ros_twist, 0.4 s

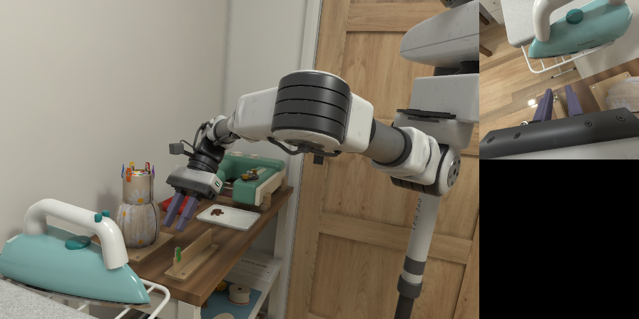R 733 -4 119, 32 53 -78, 86 -52 0, 24. Camera 618 629 401, -2 -98 -21, -100 0 7

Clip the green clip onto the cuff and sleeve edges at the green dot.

twist: {linear: {x: -0.018, y: 0.023, z: -0.070}, angular: {x: 0.03, y: -0.03, z: 0.32}}
gripper: {position: 0.024}
